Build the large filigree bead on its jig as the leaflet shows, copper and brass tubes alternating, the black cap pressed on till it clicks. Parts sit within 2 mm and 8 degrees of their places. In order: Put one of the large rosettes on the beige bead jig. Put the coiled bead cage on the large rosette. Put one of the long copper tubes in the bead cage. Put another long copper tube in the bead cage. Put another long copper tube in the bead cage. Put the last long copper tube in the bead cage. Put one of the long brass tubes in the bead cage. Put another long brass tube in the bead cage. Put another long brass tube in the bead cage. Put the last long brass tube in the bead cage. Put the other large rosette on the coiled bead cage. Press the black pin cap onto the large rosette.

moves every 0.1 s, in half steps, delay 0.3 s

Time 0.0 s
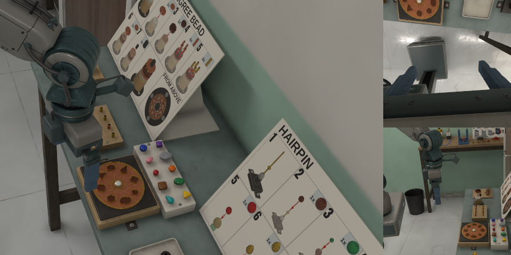C545 R474680398500600500558500419110e393589406

hold
B505500497
B517500489
B533499479
B547499470
R504502500 B554498466
B555498466
B550498468
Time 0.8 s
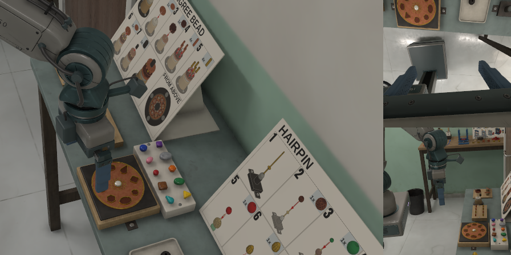C545 R481679399500600500555500417110e398589409

B540499477
B525500486
R496498501
hold
hold
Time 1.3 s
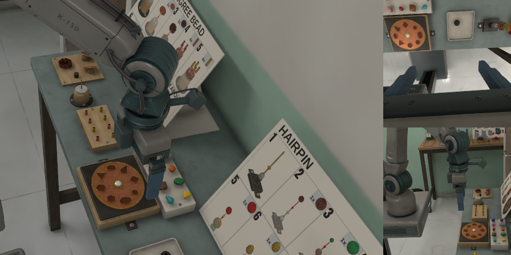C545 R503680399499600500546500411110e422589418

hold
hold
hold
R492502521500500500460
R484508547500500500460
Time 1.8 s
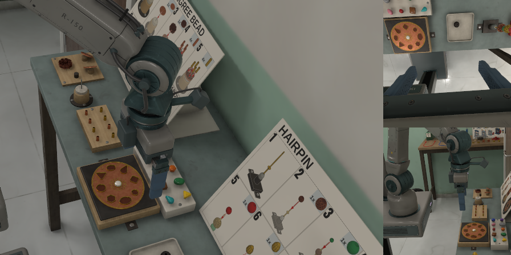C545 R503680399500600500545500411110e424589419

R474512576500500500460
R469514593500500500473
R466514603
R464516604
R464516604
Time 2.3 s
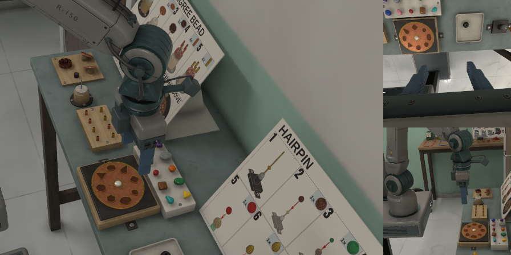C545 R499681410500600500545500411054e420588420

R464516604
R466516605
R466516605502502501500
R466514605
R464516604
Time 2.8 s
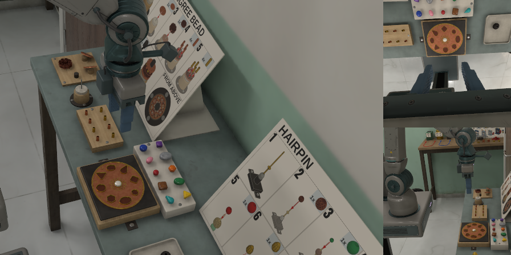C545 R489686437500600499545499411050e413587423

R464516604
R464516604
R464516604
R464516604
R466516605
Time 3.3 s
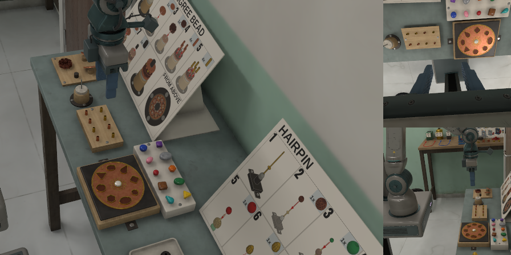C545 R480690465500600499545500410050e413587427

R466516605
R464516604
R464516602
R466516603
R466516605
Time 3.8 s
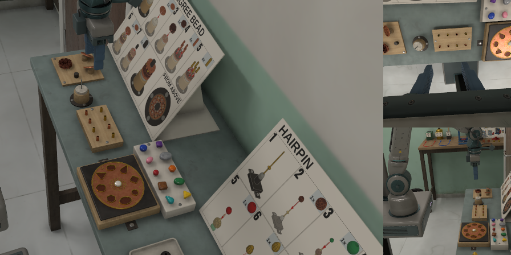C545 R471694489500600499545499410050e419589435

R464516602502502501500
R465514598
R473512580
R479508557
R490504528
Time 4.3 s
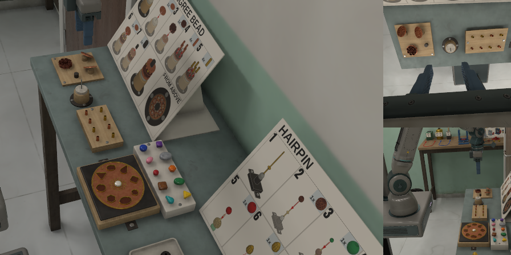C545 R460698519500600500544500410050e426594450

hold
hold
hold
R503510520496484501500
R505524539493466502500
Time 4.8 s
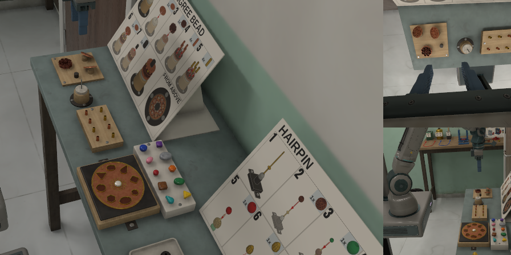C545 R456700529500600500544500410050e428598458

R506536552488450505500
R506542550486440506500
R506544543486436506500
R506548535486436506500
R507548527486436504500
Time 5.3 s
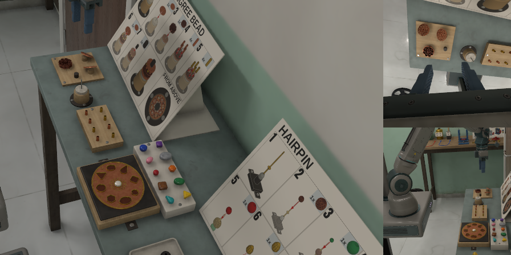C545 R457704536499600495562497422050e432604466

R507550521486436504500
R508554517486436506500
R507558510486436506500
R508562502488436507500
R507564496488438505500
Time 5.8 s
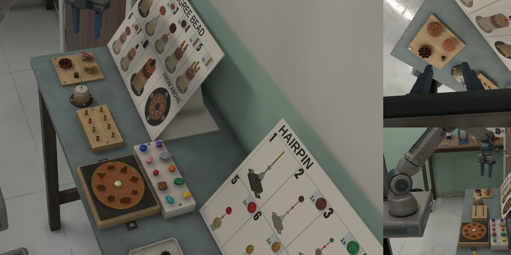C545 R459718545501598479597494476050e440618480

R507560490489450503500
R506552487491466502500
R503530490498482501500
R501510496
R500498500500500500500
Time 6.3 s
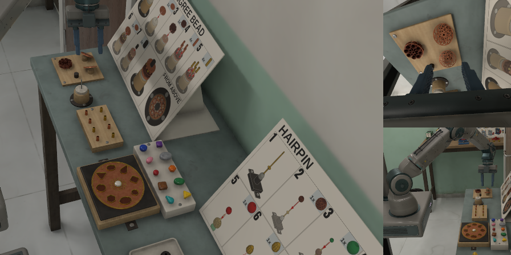C545 R461734545510595470596499528050e444630488

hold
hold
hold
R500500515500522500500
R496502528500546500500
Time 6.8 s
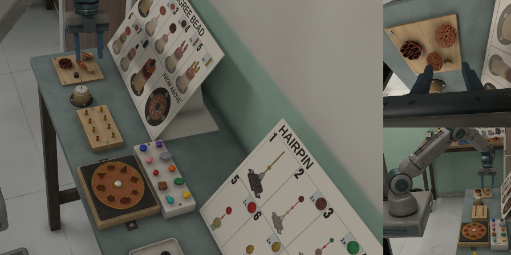C545 R461736544510595470594500533050e444632489

R494502534502558501500
R494502529502562501500
R496500528500564500500
R495502530500564500500
R495502532502560501500
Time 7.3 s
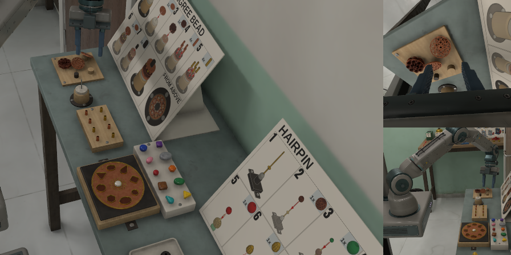C545 R460736550500595469600500501050e445637492

R495500530502552501500
R496500520500530500500
R498500508500510500500
hold
hold
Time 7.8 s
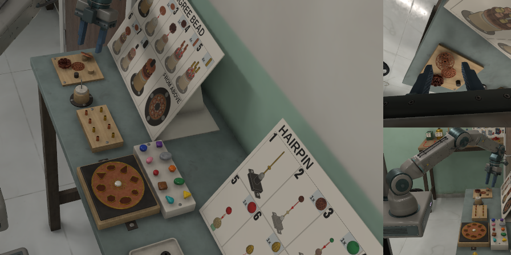C545 R459737557485595473587500451050e445644496

R499514496500500500500
R495528490e509506496
R495532488
R496526493
R497516497
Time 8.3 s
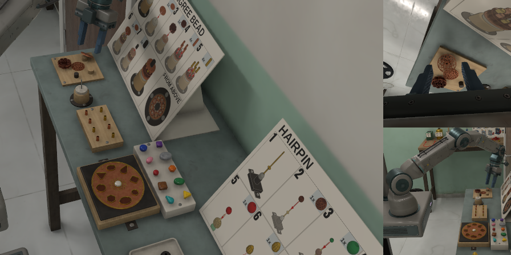C545 R458739557484595473586500449050e445645496

R499506498
hold
hold
R500500500500502500483
hold
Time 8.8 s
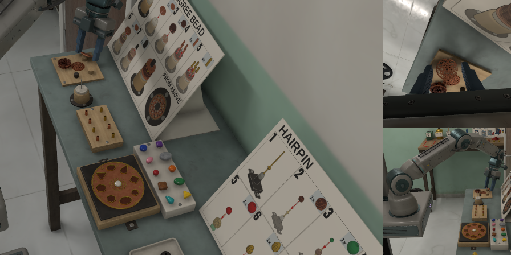C545 R458743556484595473586500449050e447646496

R500498500500500500500
R500498500
R500500500500500500496
hold
hold
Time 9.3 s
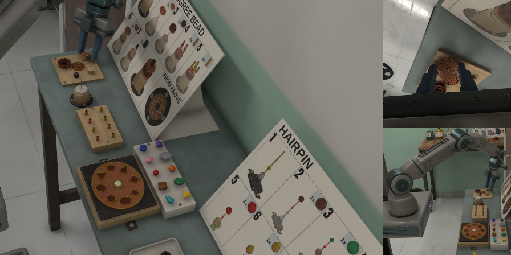C545 R458743556484595473586500449037e447646496

hold
R500486500
R501470496502500499500
R502454480510498495500
R502446459517498490500
R503450438525498486500
R504460428528498483500
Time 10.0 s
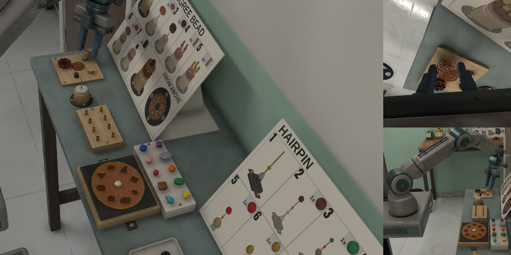C545 R458740555485596475586500449037e447644495

R503472424528498483500
R503478424528498483500
R504484422530498484500
R504486420530498484500
R504490416528500483500
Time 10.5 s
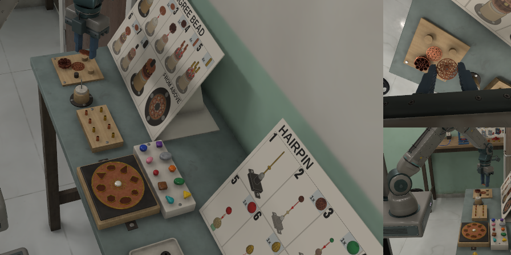C545 R459729538499600498587500451037e443617476

R503494418526500483500
R502504434520498487500
R501510454512498493500
R502510478
hold
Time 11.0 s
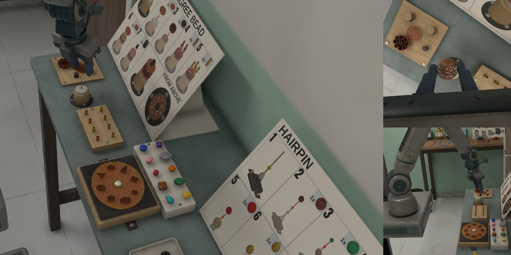C545 R460726517513596524588500452037e433600457

hold
hold
R498506499
R498514499
R498518501
R500520500
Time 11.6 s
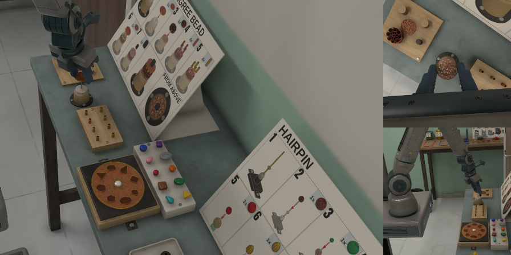C545 R460728513515595527588500452037e432598454

R500528500
R500534500
R500532500
R500522500
R501512498
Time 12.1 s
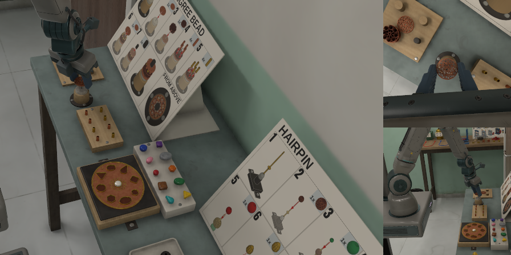C545 R460733513515595527588500452037e433600459

hold
hold
R500500500500500500510
R500500500500500500508
hold
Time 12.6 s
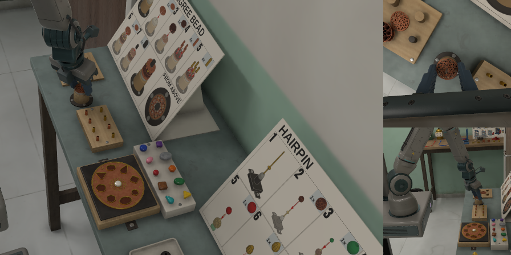C545 R460738513515595527588500452037e433603463

hold
hold
hold
R500486500
R499468502500500500504
R495448509500502500500
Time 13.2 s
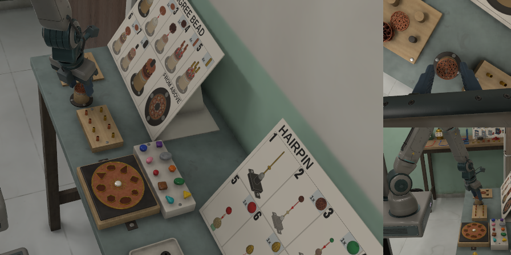C545 R460738513515595527588500452045e433603464

R487442523497506503500
R472462554489512509500
R460490580483520514500
R455512591481524515500
R456518587479524515500
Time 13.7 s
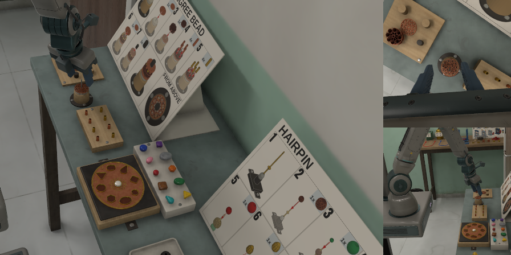C545 R459729515515595526587500451049e431599457

R460526582480524517500e515556579
R461536578483524516500e518562576
R474542555486518511500
R483540530492510506500
R495524511
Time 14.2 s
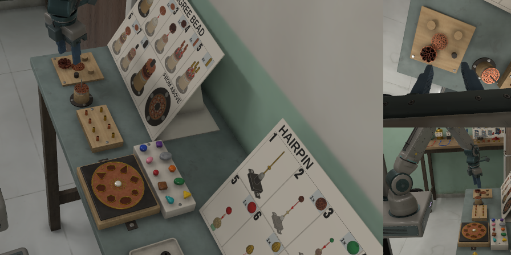C545 R448731537505600507575501434049e431608474

R499510502
hold
hold
R502498501500522500500
R500498500500544500500
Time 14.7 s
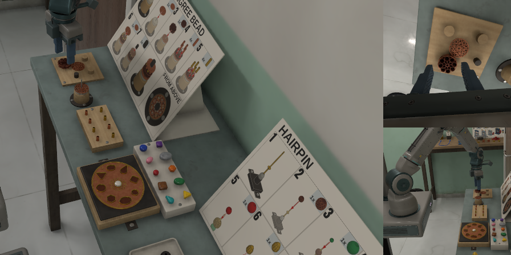C545 R444739545500600500569500427049e432617484

R498498499500554500500
R499500498500554500500
R501500498500554500500
R500500500500554500500
R500498500502554501500
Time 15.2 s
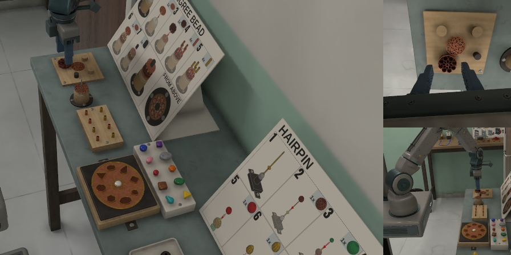C545 R443738545500600500548500412049e430617485

R500498500502552501500
R500498500500532500500
R500500500
hold
R501500498500500500500
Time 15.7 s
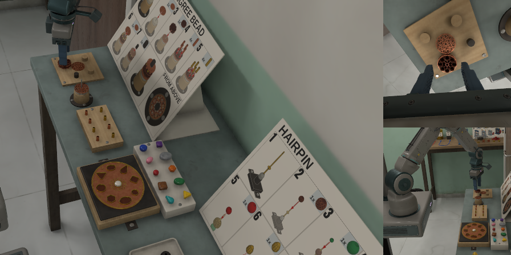C545 R444738545500600500501500400049e425616486

R500502500
R500514500
R500526500
R499530498
R498526499
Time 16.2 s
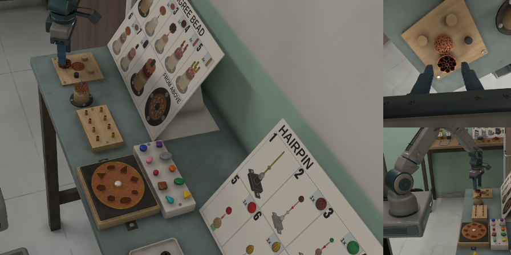C545 R444739545500600500495500400049e424617486

R500514500
R500506500500502500500
hold
hold
R500498500500500500484
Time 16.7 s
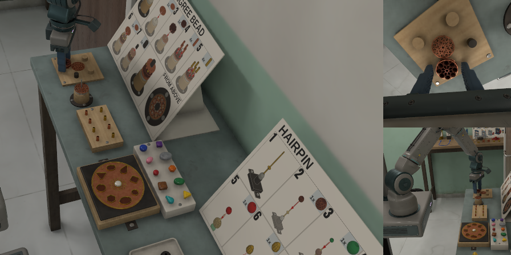C545 R443745545500600500496500400049e425620489

hold
hold
hold
hold
R501500498500500500495
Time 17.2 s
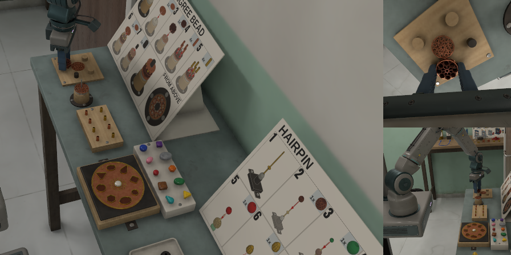C545 R443745545500600500495500400036e425620489

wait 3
R500488500
R501472498
R505450489500504500500
R513438477500508500500
R524438453500514500500
R534448433499520502500
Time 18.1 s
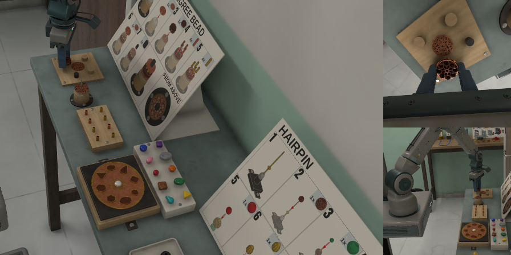C545 R443742544500600500495500400036e425618488

R540460420499524502500
R543470415500524500500
R543480415500522500500
R542490419498518499500
R533502437498512499500
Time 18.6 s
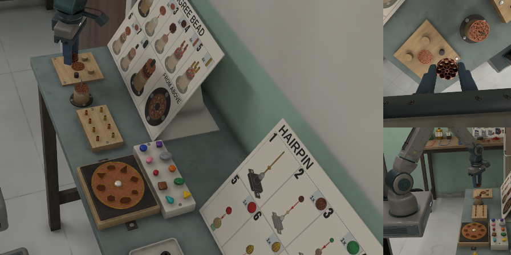C545 R450728531500600500480500402036e425607475

R519510462500508500500
R509508482
hold
R501500498
hold
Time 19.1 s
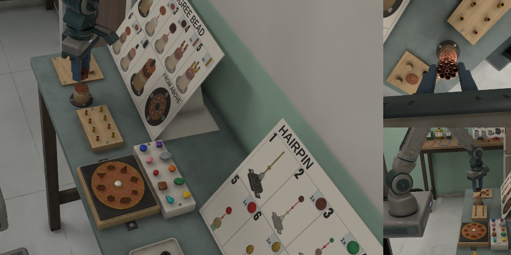C545 R460727513500600500466500406036e427601466

R500502500
R500506500
R499512502
R500516500
R500518500
R500524500500502500500
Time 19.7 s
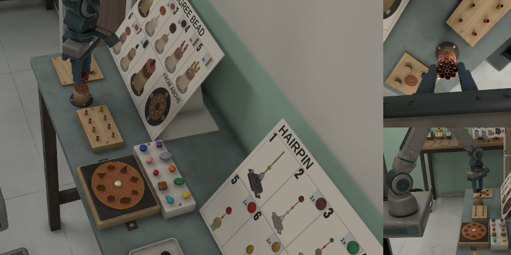C545 R460728513500600500466500406036e427602466

R500530500
R500530500
R500522500
hold
hold
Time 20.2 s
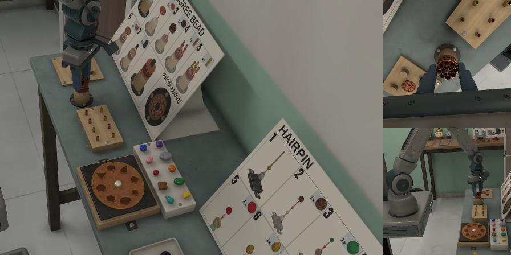C545 R460734513500600500465500406036e429604469

R500500500
hold
R500500500500500500510
R500500500500500500507
hold
hold
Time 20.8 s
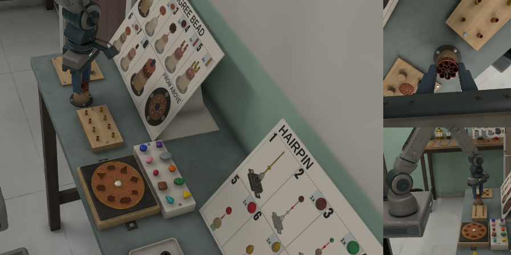C545 R460736513500600500465500406036e430606471

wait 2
R501484498
R501468496500502500472
R505456483500512500500
R509456467500526500500
R514474450500544500500
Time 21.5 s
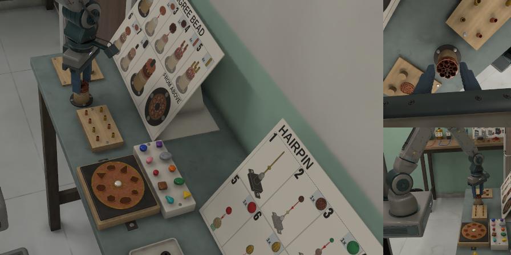C545 R460734513500600500465500406043e430605470

R517500440500558500500
R519520441499564502500
R516530446498564501500
R512544458498560499500
R508552471500550500500
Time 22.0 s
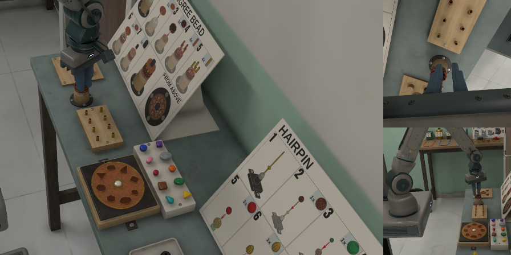C545 R463728502500600500435500424015e426600463

R506546485500530500500
R502532492
R499516498
hold
R500500500500500500500
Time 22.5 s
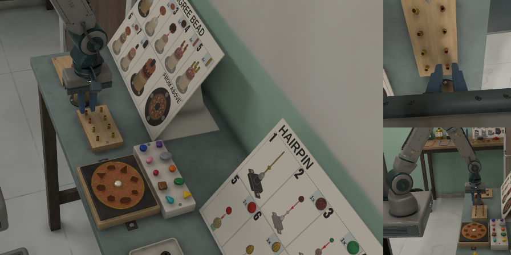C545 R466739494499600500409499458015e431604467

hold
R500500500500500500491
hold
R500500500
hold
hold
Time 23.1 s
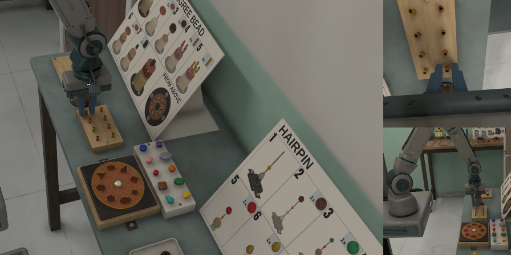C545 R466741494500600500409499458007e432605468

R500500500500500500497
hold
hold
R500488500500500500506
R499472502
R496450513
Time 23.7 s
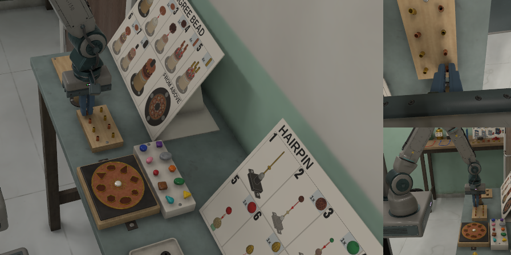C545 R466741494500600500409499458005e432605468

R492436529
R484440554
R482456570
R485486560e489506516
R489508538
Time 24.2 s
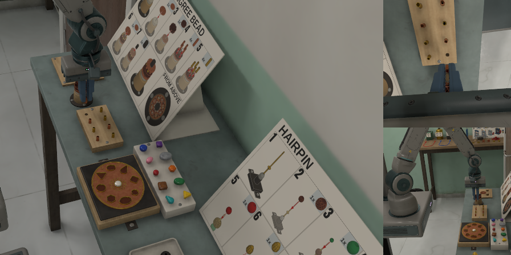C545 R465730498500600500409500458006e426601465

R495512517
hold
hold
hold
R502508501
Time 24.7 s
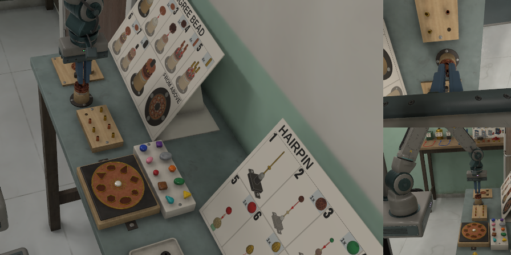C545 R462728509500600499409499458006e422602468

R502514501
R500518500
R500516500
R501516498
R501516498
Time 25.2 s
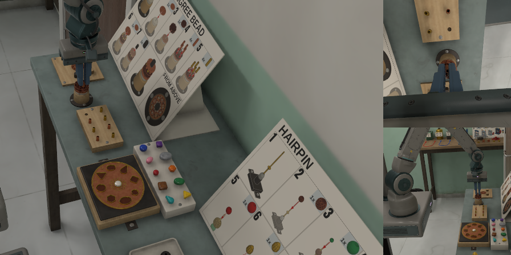C545 R462729509500600500409499458006e423602469

R500510500
R500504500
R500500500
hold
R500500500500500500510
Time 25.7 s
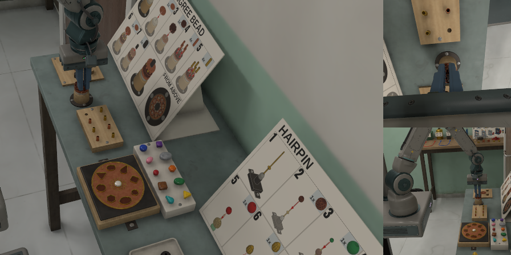C545 R462733509500600499409499458006e425604471

R500500500500500500505
hold
hold
hold
hold
R500486500
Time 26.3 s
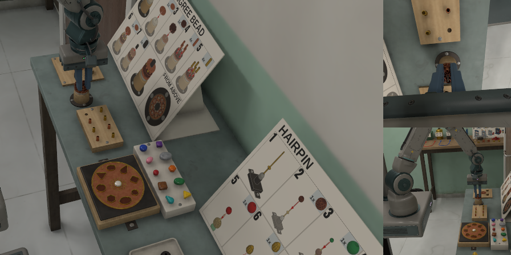C545 R462733509500600500409499458011e425604471

R502472494500500500505
R509470469
R519482443
R527504420
R527526414
R521546429
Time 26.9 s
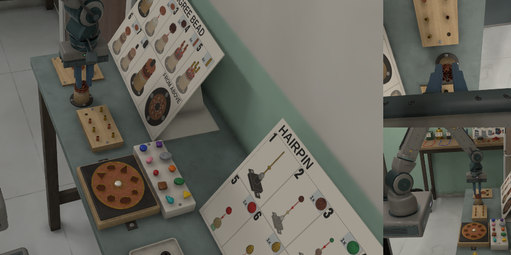C545 R463728505500600500409500458016e423602468

R516554453
R509546478
R502532492
R498516499
hold
